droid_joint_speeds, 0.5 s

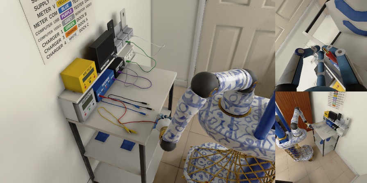R joints -61 59 -8 106 -48 71 64, 396 131 820, 35 -86 -38, 89 43 -15, 6, tips 0 -12 146, 9 6 147, -10 6 146. Torso joints 513. Base. Camera 180 912 1749, 31 -67 -67, -92 -38 -4

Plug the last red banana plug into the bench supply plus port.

[0.24, -0.43, 0.11, 0.17, 0.19, -0.41, -0.04, 0.82, 0.000, -0.002, 0.001, 0.003, 0.002, 0.001, -0.003, 0.002, 0.001, 0.000, 0.000, 0.000, 0.000]
